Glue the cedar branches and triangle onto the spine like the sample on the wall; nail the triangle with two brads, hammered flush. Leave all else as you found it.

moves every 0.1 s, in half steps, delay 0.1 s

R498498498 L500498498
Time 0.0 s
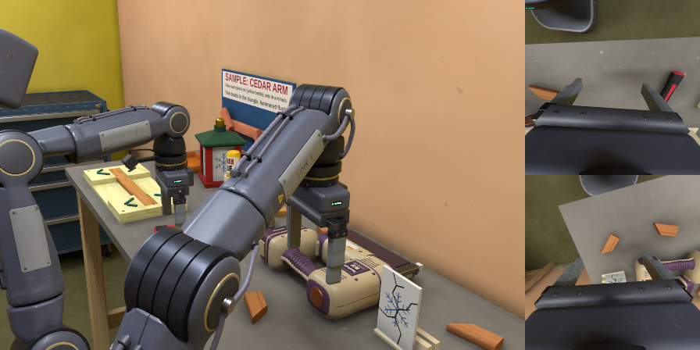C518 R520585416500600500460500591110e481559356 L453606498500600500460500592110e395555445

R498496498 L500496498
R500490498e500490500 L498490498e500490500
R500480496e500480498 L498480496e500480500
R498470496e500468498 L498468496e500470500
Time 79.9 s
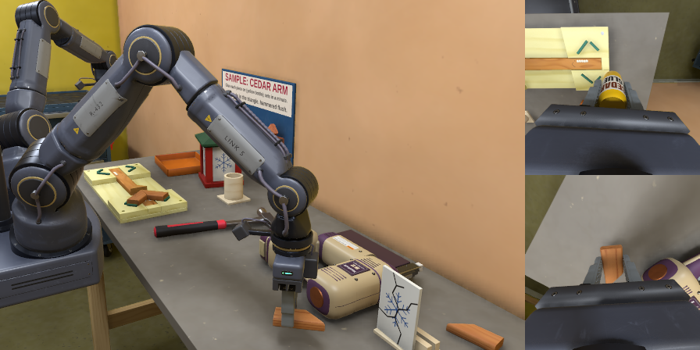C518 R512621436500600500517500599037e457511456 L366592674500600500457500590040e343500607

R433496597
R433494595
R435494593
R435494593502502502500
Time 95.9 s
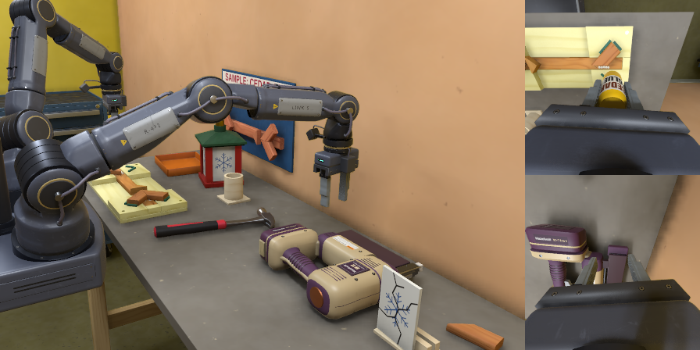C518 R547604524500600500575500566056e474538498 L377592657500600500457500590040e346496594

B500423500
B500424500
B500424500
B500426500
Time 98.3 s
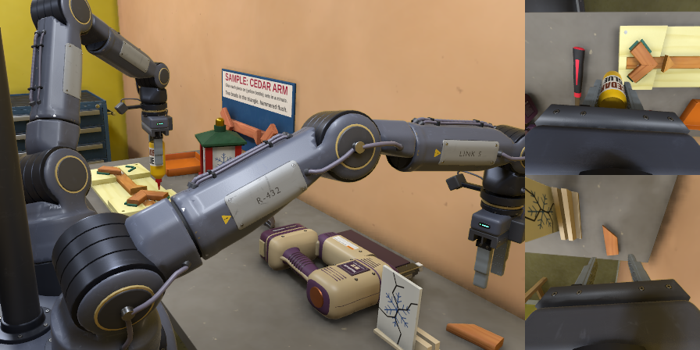C518 R600604437500600500575500566056e526538412 L429592570500600500457500590040e399496508

R502564490
R502576488
R504574486
R502572488500498500500
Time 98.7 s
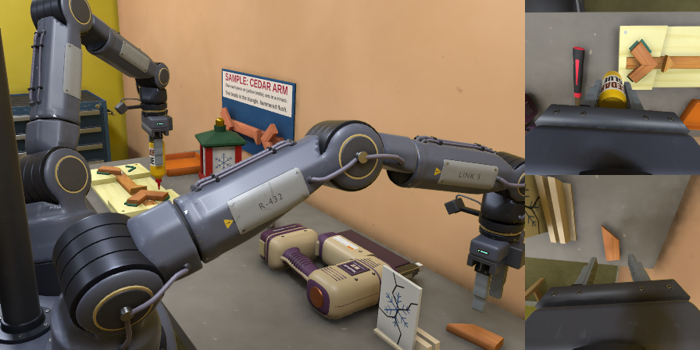C518 R601617436500600500574500567056e528542412 L429592570500600500457500590040e399496508

R502564492
R500550494
R500532496
R498516498
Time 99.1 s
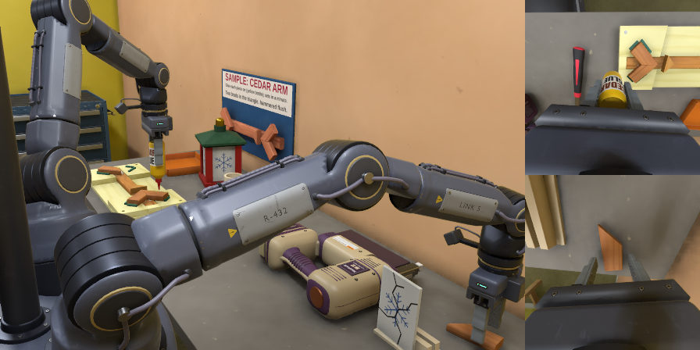C518 R601630434500600500574501568056e530549412 L429592570500600500457500590040e399496508

hold
hold
R498498498502500500475
hold
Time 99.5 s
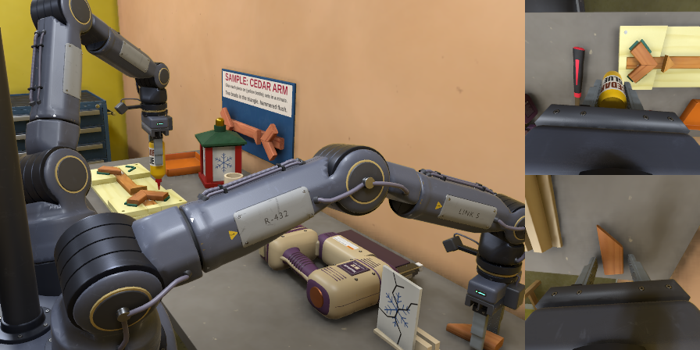C518 R601633434500600500574500568056e530550412 L429592570500600500457500590040e399496508

hold
hold
hold
hold
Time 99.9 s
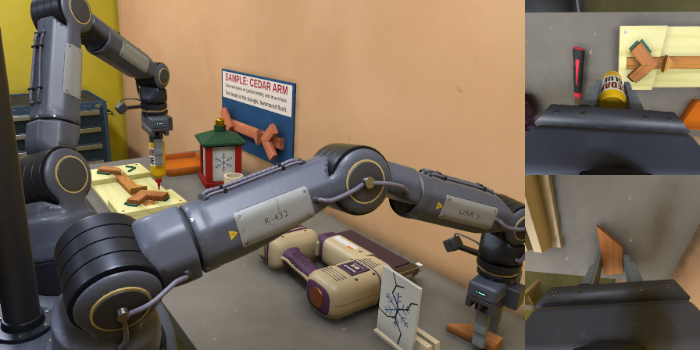C518 R601633434500600500574500568038e530549412 L429592570500600500457500590040e399496508

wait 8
R498488498
R498474500
R492450502500498498500
R482434508500492498500
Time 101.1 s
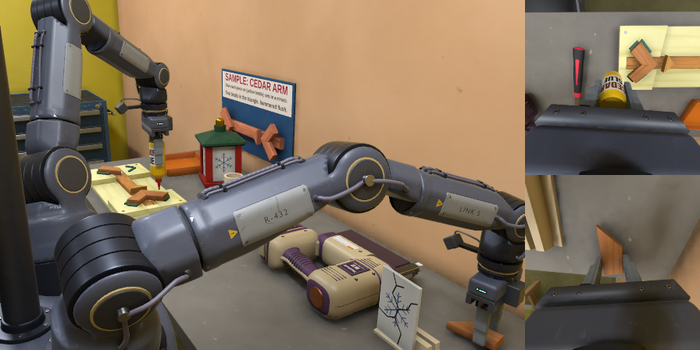C518 R601630435500600500574500568037e530548412 L429592570500600500457500590040e399496508

R456430525500480500500
R431438541500470502500
R417442553498462500500
R413444553498460500500
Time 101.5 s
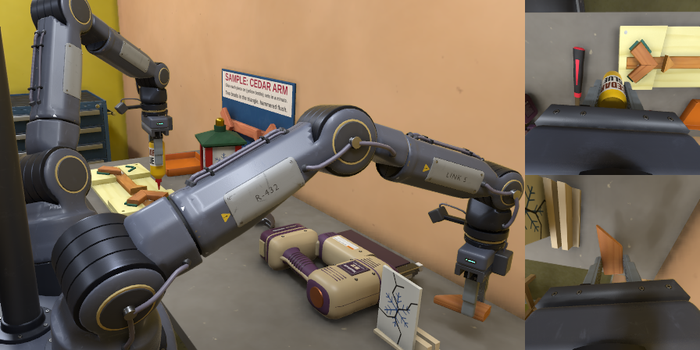C518 R593618440500600501564499576037e523534414 L429592570500600500457500590040e399496508

R411444555500460500500
R411446553500460502500
R411450553500460502500
R409454555500458502500
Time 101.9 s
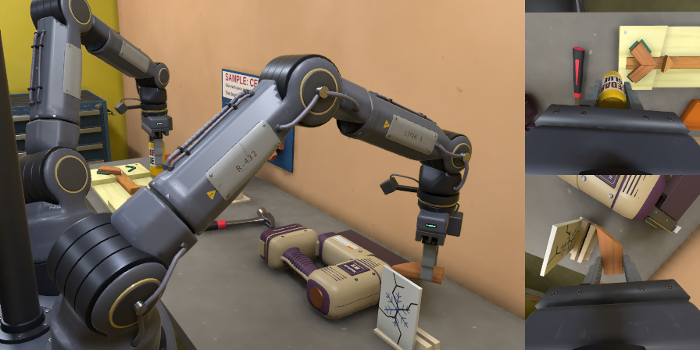C518 R576607451501600500541500591037e511518416 L429592570500600500457500590040e399496508

R409458555500458500500
R411464555500460500500
R413468555500460500500
R415474553500460502500
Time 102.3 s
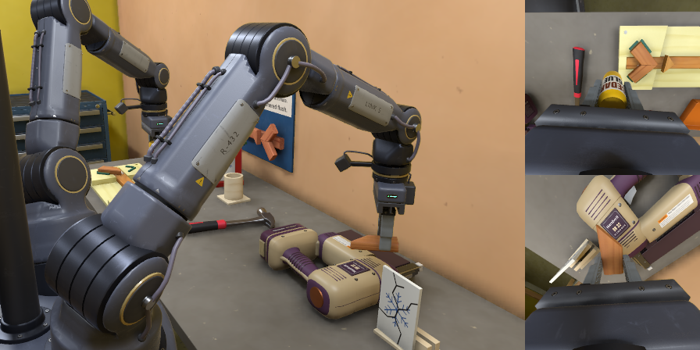C518 R557598463501600500512500599037e500509417 L429592570500600500457500590040e399496508

R411478555500460502500
R409482553500460500500e460484515
R411488553500460500500e462488517
R413494553502460502500e468494520
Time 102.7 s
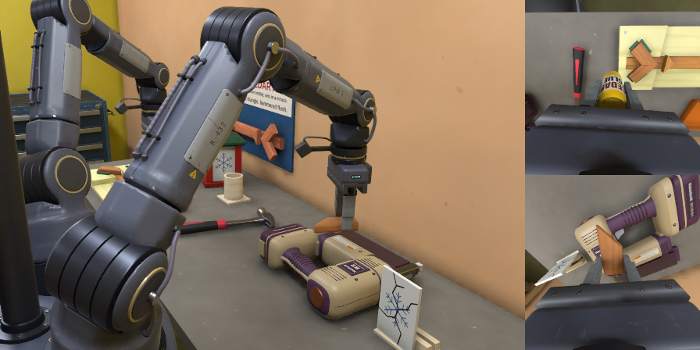C518 R539594474500600500483500599037e492505419 L429592570500600500457500590040e399496508

R413500553502460502500e472500522
R413506553500460500500e472502524
R411512555500460500500
R413516553500460500500
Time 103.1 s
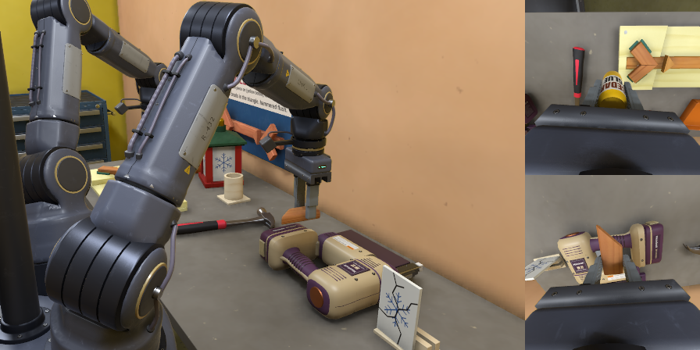C518 R521594486500600500456500590037e485504423 L429592570500600500457500590040e399497508

R411520553502458500500
R411524553502460500500
R411528555500460500500
R413530555500460500500
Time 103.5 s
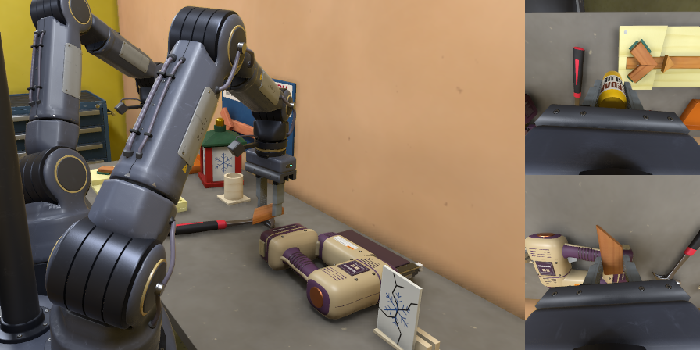C518 R503598497500600500432500573037e480506429 L429592570500600500457500590040e399496508

R413532553500460500500
R411534553502460500500
R413536551502462502500
R417536551502462502500
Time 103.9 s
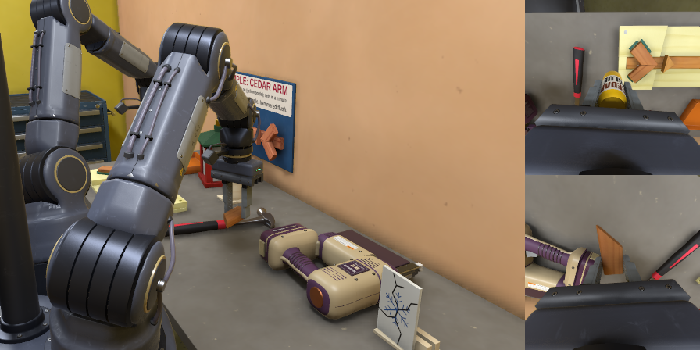C518 R485605509500600500414500551037e474512438 L429592570500600500457500590040e399496508

R429532543500466500500
R441526533500472500500
R458518523502482500500
R476510514502490500500
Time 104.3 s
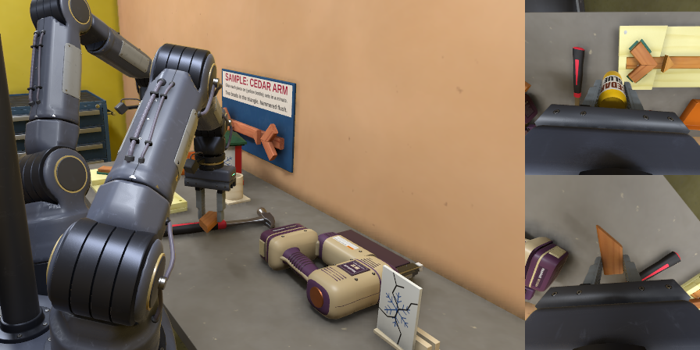C518 R470612518500600499404500528037e468520447 L429592570500600500457500590040e399496508

R490504504
R496500498500498500500
hold
hold
R500498498
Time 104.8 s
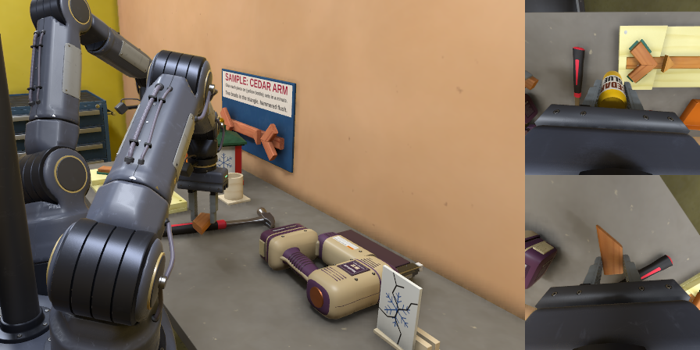C518 R467614520500600500403500524037e467522448 L429592570500600500457500590040e399496508

hold
B500503500
B500509500
B500517500
B500524500
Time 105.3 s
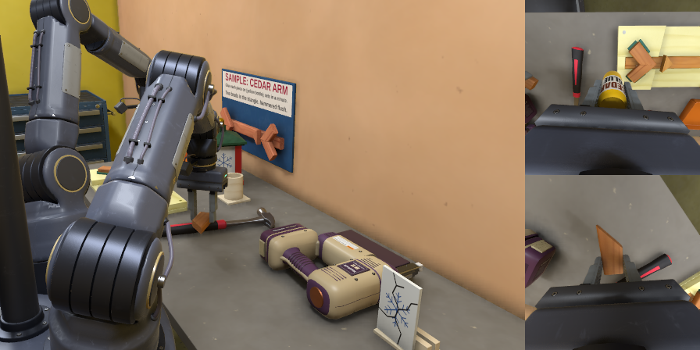C518 R466613522500600500403500524037e466522449 L428592572500600500457500590040e398496509

B500530499
B500536499
B500543499
B500548500
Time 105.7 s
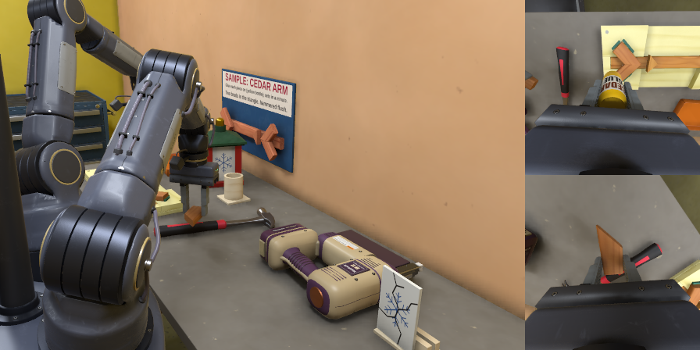C518 R459613533500600500403500524037e460523459 L422592583500600500457500590040e392496519

B500552499
B499558499
B499563499
B500566500
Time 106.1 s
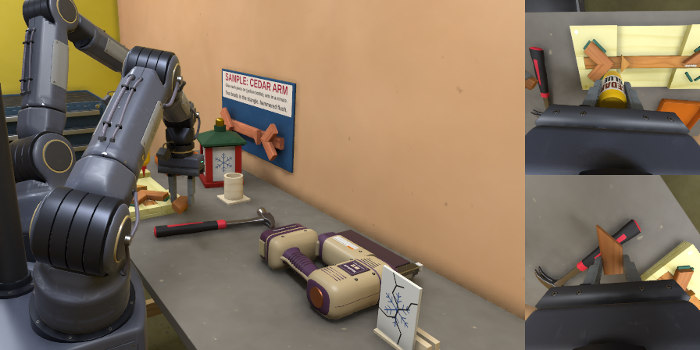C518 R448614552500600500403500524037e449522477 L410592602500600500457500590040e381496537

B500568499
B500572499
B500574499
B500575499
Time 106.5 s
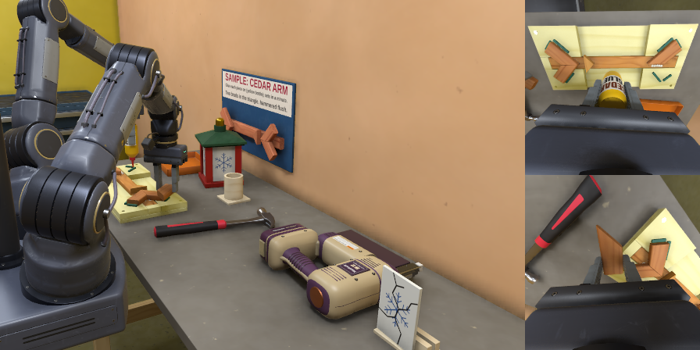C518 R433614576500600500403500524037e435522501 L396592627500600500457500590040e367496561

B500576499
B500574499
B500574499
B499573499
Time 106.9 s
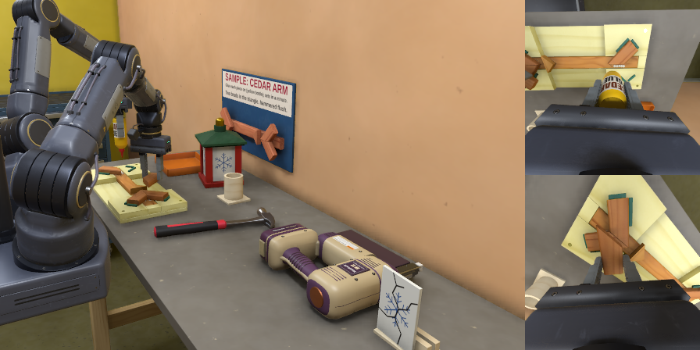C518 R417614602500600500403500524037e419522527 L380592653500600500457500590040e351496587

B499571499
B500567499
B500564499
B500559499
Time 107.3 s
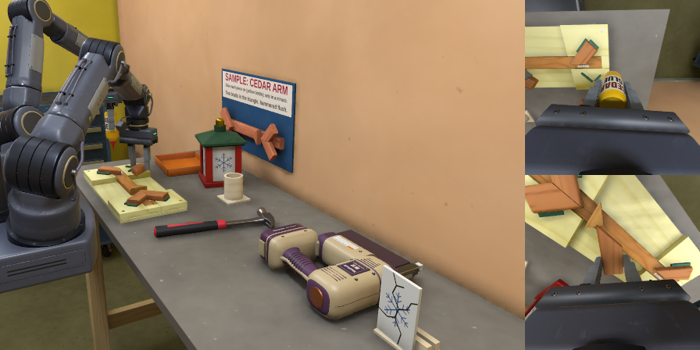C518 R402614627500600500403500525037e404522553 L366592678500600500458500591040e336496613

B500555499
B500551500
B499546500
B500540499
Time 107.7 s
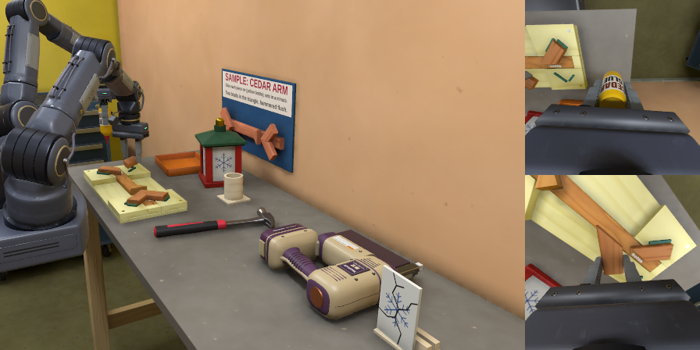C518 R391614646500600500403500525037e392522572 L355592697500600500458500591040e325496633

B500534499
B500528500
B500520500
B500513500
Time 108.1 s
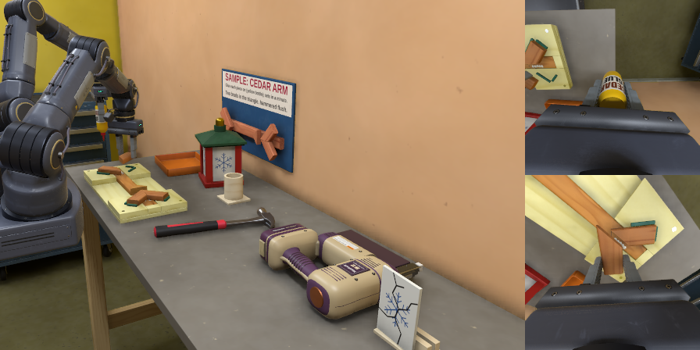C518 R385614658500600500403500525037e384522585 L348592709500600500458500591040e317496645

B500507500
hold
hold
hold
